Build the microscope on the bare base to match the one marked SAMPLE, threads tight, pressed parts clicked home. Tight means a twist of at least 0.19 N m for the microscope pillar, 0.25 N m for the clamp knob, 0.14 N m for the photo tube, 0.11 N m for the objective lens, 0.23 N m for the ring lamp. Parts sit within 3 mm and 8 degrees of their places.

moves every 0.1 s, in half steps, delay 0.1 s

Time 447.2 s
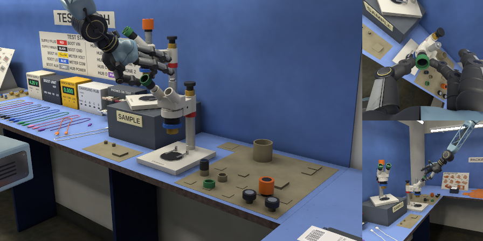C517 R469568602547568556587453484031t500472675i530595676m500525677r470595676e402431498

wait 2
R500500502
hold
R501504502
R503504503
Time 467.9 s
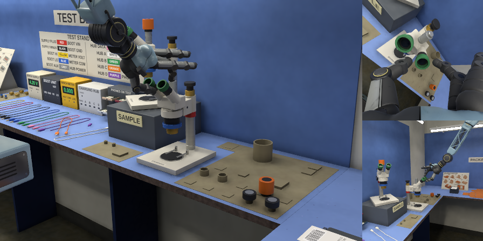C517 R482571594548567557583444498051t500462676i530624658m500536678r470623658e407432499

R479466468r500501499
R493478463497502503500t500496500m500504500
R519502459492502506500t500495500m500505500
R546528458487504511500
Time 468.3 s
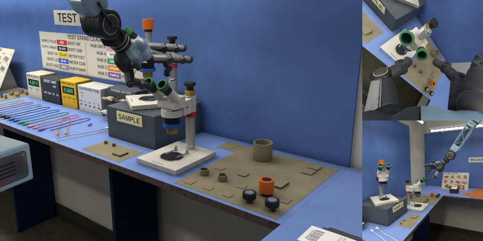C517 R480567588547568556583444498053t500461676i530623658m500537678r470625657e403429493

R558540459484504513500
R560544457484504513500
R563546456484504513500
R567548457484504513500
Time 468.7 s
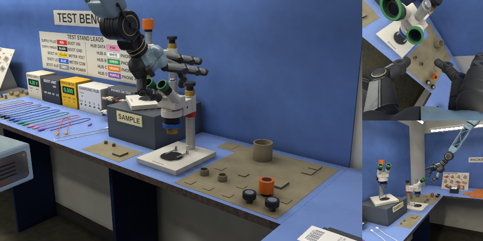C517 R491575579542577547587451501060t500458676i530623658m500540678r470625657e412430492

R566548459484504513500
R570552458484504515500
R582560453483504516500
R597570450483506516500
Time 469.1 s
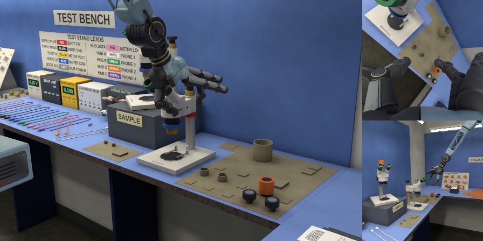C517 R507587569534587535592462504060t500457676i530623658m500540678r470625657e432437492

R603574450482506516500
R605574452482504516500
R607572453482504516500
R608574455481506518500
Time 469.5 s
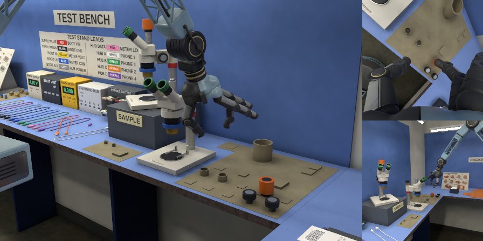C517 R525601560526594524596473505060t500457676i530623658m500540678r470625657e448446493

R609574461481506518500
R607572467481506518500
R602566472481506518500
R588558477482506516500
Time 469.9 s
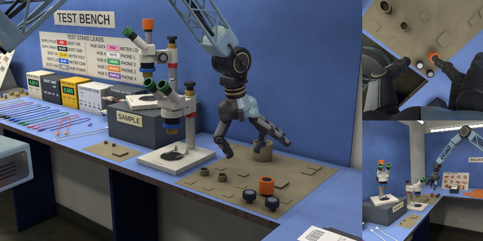C517 R547616552513599511599487504060t500457676i530623658m500540678r470625657e467464496

R572548483484506513500
R553536487490504508500
R533522490495502505500
R518510494
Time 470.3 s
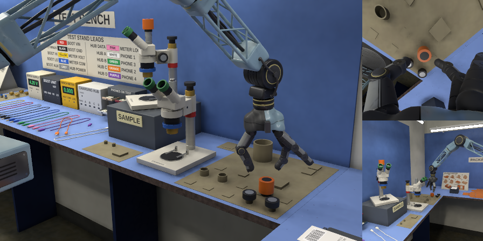C517 R561625549503600501600497502060t500457676i530623658m500540678r470625657e481484501

R508504500498500500500
hold
hold
hold
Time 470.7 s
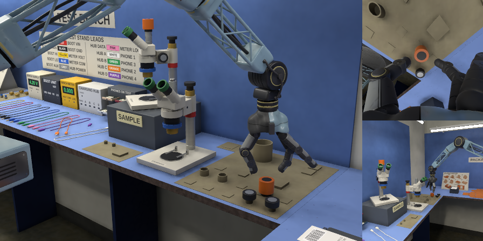C517 R562626549503600500600497502060t500457676i530623658m500540678r470625657e481485502

hold
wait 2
R500514500500500502500
R500528502
R499548504
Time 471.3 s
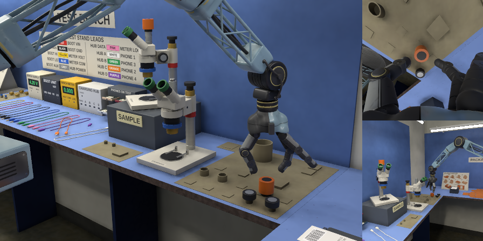C517 R562626549503600500600497502060t500457676i530623658m500540678r470625657e481486502

R499552504500502500500
R498544501
R500528500
hold
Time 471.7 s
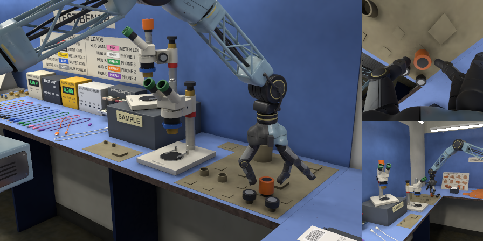C517 R561636549502600499600498501060t500457676i530623658m500540678r470625657e484492504

hold
R500500500
Rt500502500m500499500
Rt500505500m500495500
Rt500508500m500492500
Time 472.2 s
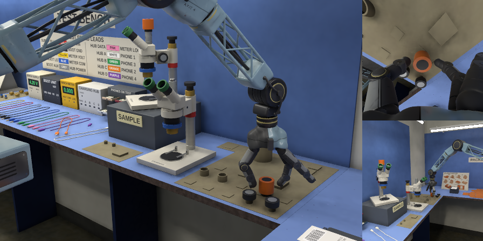C517 R562637549502600500600498501059t500458676i530623658m500540678r470625657e484493504

Rt500511500m500489500
Rt500502500m500497500
Rt500511497i500499501m500484496r500496503
Rt500519494i500495504m500471490r500493506
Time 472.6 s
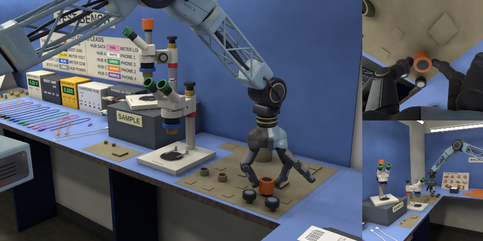C517 R562637549502600500600498501044t500465676i530623658m500532678r470624657e484493504

Rt500528490i500492507m500461483r500493506
Ri500491507m500463484r500492506
Rt500528490i500492506m500461483r500492506
Ri500492506r500492506
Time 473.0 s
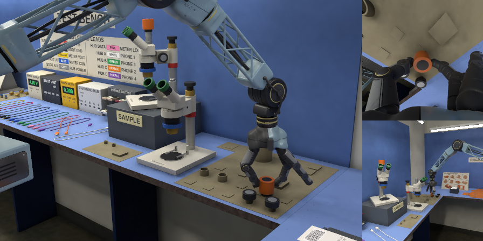C517 R562638549502600500600498501038t500468675i530615665m500529677r470615665e484493504

Ri500492505r500492505
Rr500492505
R500496500i500497502r500493504
R500484500i500495502r500492504
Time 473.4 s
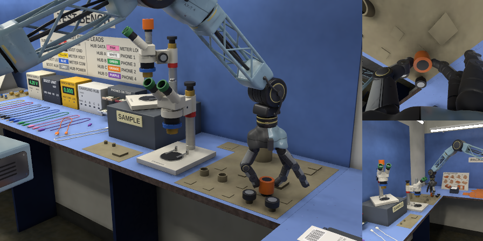C517 R562638549502600500600498501038t500468675i530606671m500529677r470606671e484493504

R498468500
R493446504500502500500i500497502r500494503
R484428515500506500500i500495503r500494503
R460416535500512500500
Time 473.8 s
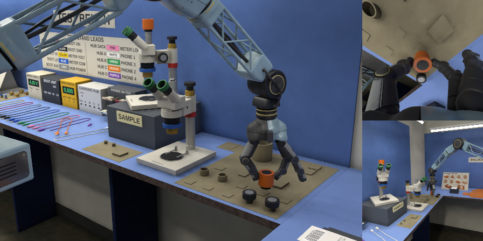C517 R561630550502600500600498500038t500468675i530603673m500529677r470598675e483489503

R439412553500520502500i500498501
R426410566500524502500
R423410569500526500500i500500499e433438527
R421412569500524500500
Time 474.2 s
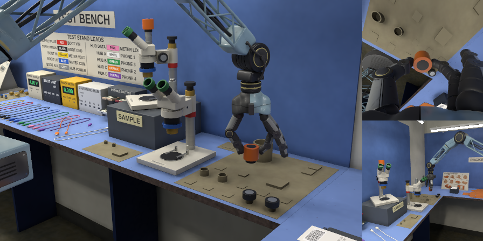C517 R549612560502600499599498486038t500468675i530599675m500529677r470595676e472476507

R422414571500524500500i500498500
R420418573500524502500i500496502
R419420575500524502500
R417420574500522502500
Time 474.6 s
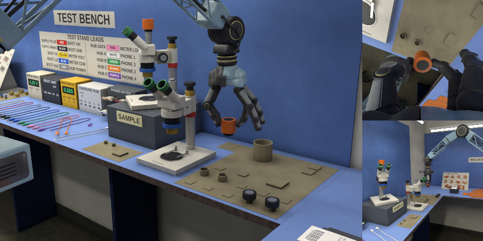C517 R533595575502600499595498468038t500468675i530596676m500529677r470595676e457465512

R419422576500520502500
R419424576500520500500
R417426576500520500500
R415428575500520500500
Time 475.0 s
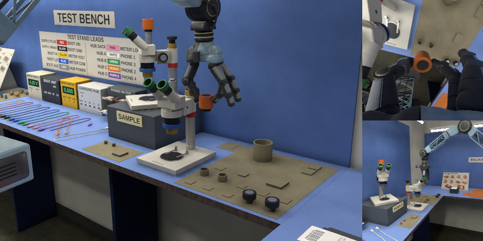C517 R516579590503600499589497454038t500468675i530594677m500529677r470595677e443457517

R417430576500520502500
R424436574500518502500
R432442565500516500500
R443452554502514500500e472492512
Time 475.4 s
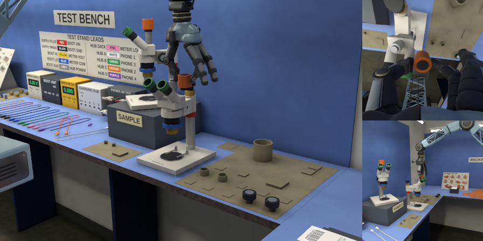C517 R500566605502600498582497443038t500468675i530594677m500529677r470595677e432454522

R455462540502510500500e482496508
R471476526500506502500e488498505
R482486516500504502500
R492492508
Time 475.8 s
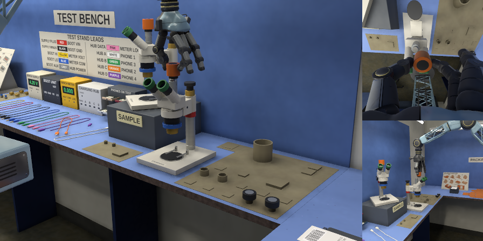C517 R492559612502600498578497437038t500468675i530594677m500529677r470595677e426453524

hold
R500500500
hold
hold
